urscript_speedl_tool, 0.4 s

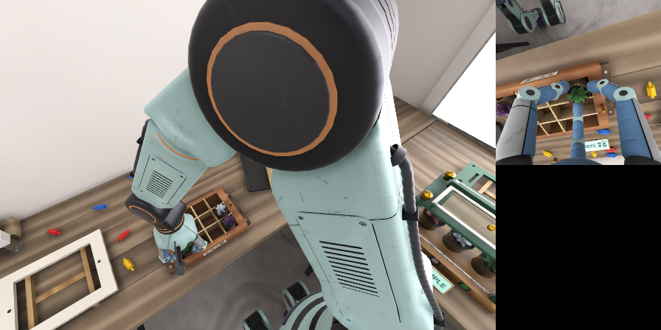R -162 605 213, 0 100 0, -98 0 19, 32, tips 0 -24 146, 21 12 146, -22 12 146. Base. Camera 657, 0 78 63, 100 0 0

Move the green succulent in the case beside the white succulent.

speedl(in_tool([-0.003, -0.002, -0.105, 0.00, 0.00, 0.00]), a=5)
rq_move(223)
set_thumb([0.000, 0.000, 0.000])
set_index([0.003, 0.001, 0.001])
set_middle([-0.001, 0.002, 0.001])
set_base([0.000, 0.000, 0.000])
